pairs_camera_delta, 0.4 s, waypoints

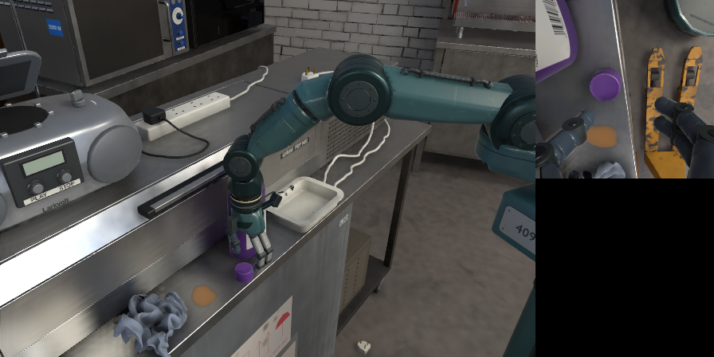R -40 158 879, 0 85 52, 73 36 -59, 51, tips 0 -33 122, 10 32 123, -10 32 123. Camera 670, 0 -85 -52

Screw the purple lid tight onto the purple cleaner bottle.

position x=-9 y=+39 z=+46 rotation rx=+0.1 ry=-0.1 rz=+0.1 grip=+1 thumb thumb_x=+0 thumb_y=+0 thumb_z=-1 index index_x=+0 index_y=+0 index_z=+0 middle middle_x=+0 middle_y=+0 middle_z=+0
